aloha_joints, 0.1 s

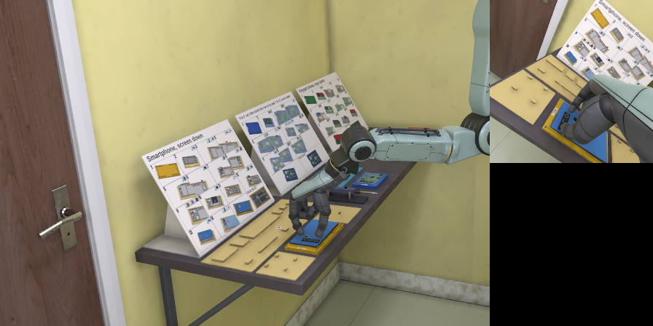R joints -44 -2 102 -23 -70 43, 464 289 50, 1 4 -100, 100 7 1, 16, tips 20 32 149, 20 81 150, 8 52 89, -13 48 79. Torso joints 770. Base. Camera -142 1501 649, 52 -80 -29, -85 -52 -9
[-0.767, -0.043, 1.786, -0.400, -1.218, 0.743, 0.14, 0.020, 0.032, 0.149, 0.020, 0.081, 0.150, 0.008, 0.052, 0.089, -0.013, 0.048, 0.079, 0.770, 0.000, 0.000, 0.000]

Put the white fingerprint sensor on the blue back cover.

[-0.767, -0.042, 1.794, -0.399, -1.228, 0.739, 0.14, 0.020, 0.031, 0.149, 0.020, 0.081, 0.150, 0.007, 0.053, 0.090, -0.013, 0.048, 0.079, 0.770, 0.000, 0.000, 0.000]
